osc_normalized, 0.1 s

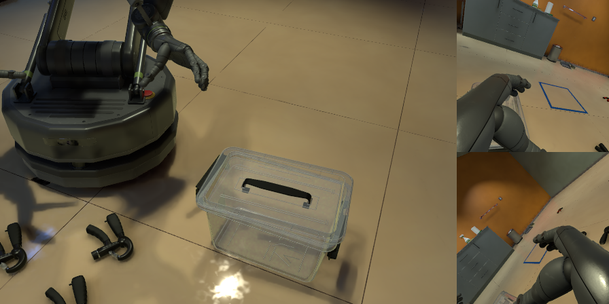R 343 -64 430, 17 98 -3, 98 -17 13, 96, tips 15 -12 123, 21 106 124, 4 106 125, -13 107 122, -28 104 102. L 341 300 438, 88 -12 -46, -23 -95 -20, 96, tips 15 21 118, 21 -111 121, 4 -113 122, -13 -113 119, -28 -108 100. Camera 1126 407 872, -78 2 -62, 1 100 2

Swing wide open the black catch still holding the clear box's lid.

[0.000, 0.000, 0.000, 0.000, 0.000, 0.000, -1.00, 0.000, 0.000, 0.000, 0.000, 0.000, 0.000, 0.000, 0.000, 0.000, 0.000, 0.000, 0.000, 0.000, 0.000, 0.000, 0.043, 0.053, -0.066, 0.050, 0.098, 0.016, -1.00, 0.000, -0.014, 0.009, 0.000, 0.000, 0.000, 0.000, 0.000, 0.000, 0.000, 0.000, 0.000, 0.000, 0.000, 0.000]
